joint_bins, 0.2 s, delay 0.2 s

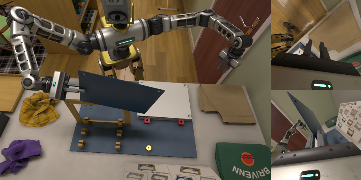R joints 11 134 -28 113 -131 -65 82, 393 -281 1180, 47 88 -3, 83 -45 -32, 10. L joints 115 72 -104 81 -84 102 -70, 432 478 994, 0 0 -100, 98 20 0, 26. Torso joints 346. Base. Camera 785 -208 1726, -48 19 -86, 37 93 0

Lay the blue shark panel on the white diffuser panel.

124 126 138 131 129 142 122 0 128 127 128 126 128 128 128 61 128 128 128 128
